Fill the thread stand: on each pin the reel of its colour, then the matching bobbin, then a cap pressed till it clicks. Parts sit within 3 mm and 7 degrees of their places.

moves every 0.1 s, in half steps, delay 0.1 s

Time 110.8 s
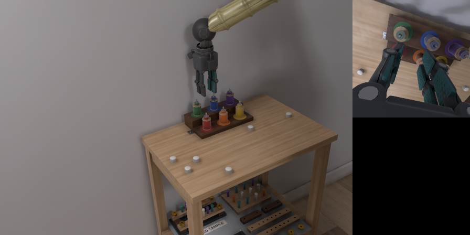C531 R519656559500600500588500547036e629548545

R442536408e438518460
R443538409e439520459
R443540409e439522456
R443540409e439524453
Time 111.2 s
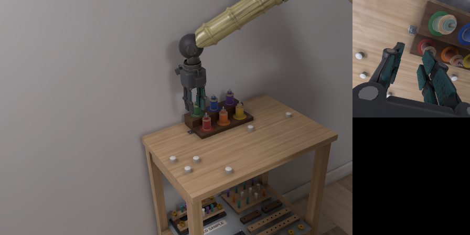C531 R507663539500600500588500547036e616552536

R443542409e439530453
R443542409e442534453
R445544411e442536450
R448546414e443538449
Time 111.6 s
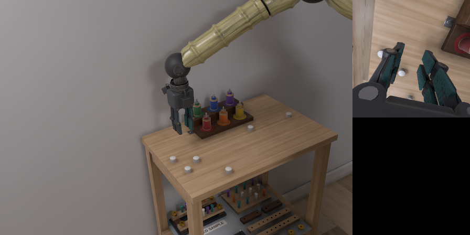C531 R493674517501600500588499547036e599560523

R453548425e451540453
R463552441e459542462
R479540467e475530477
R493526487e489518494
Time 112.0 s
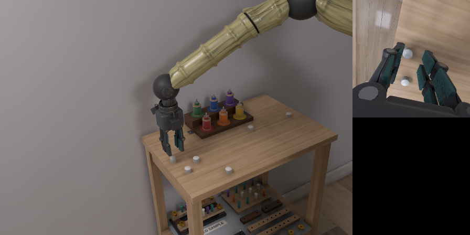C531 R485683505501600500588499547036e591567515

R500510497
hold
R500500500
hold
hold
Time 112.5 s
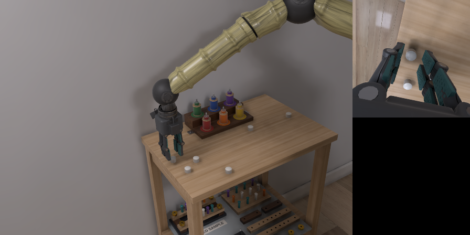C531 R485686504500600500588500547036e590570515

R500504500
R499510499
R499512499
R500512500
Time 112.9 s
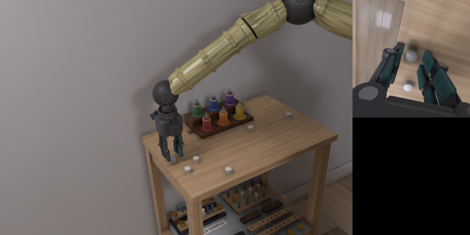C531 R485687504500600500588500547036e589571514

R501510501
R500510500
R500510500
R500512500
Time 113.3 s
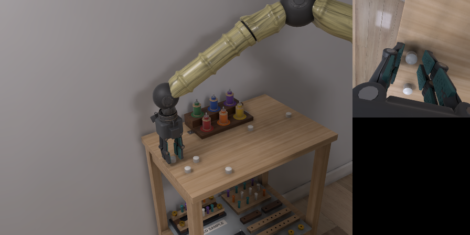C531 R485690504500600500588500547036e589572514

R500512500
R500510500
hold
R500502500
